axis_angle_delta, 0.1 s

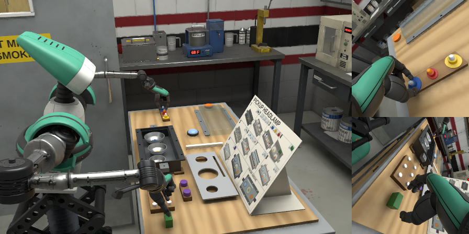R 383 -390 86, 36 0 -93, 0 100 0, 56, tips 15 11 124, 24 82 125, 7 82 125, -10 40 66, -21 39 60. L 493 542 43, 1 0 -100, -100 -1 -1, 10, tips 15 -29 125, 15 -64 126, 6 -43 71, -9 -40 63, -21 -39 56. Base. Camera 293 -1270 773, 14 91 -40, 99 -16 -3

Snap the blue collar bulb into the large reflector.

right gripper: 5.6; thumb: 0.0 0.1 0.0; index: 0.0 0.0 0.0; middle: 0.0 0.0 0.0; ring: 0.0 -0.1 0.0; little: 0.1 0.0 0.0
left position: 0.0 0.0 0.0; gripper: 0.0; thumb: 0.2 -2.2 -0.8; index: 0.3 2.3 -0.8; middle: 0.0 0.0 -0.3; ring: 0.0 0.0 -0.2; little: 0.0 -0.1 -0.1
base: 0.0 0.0 0.0
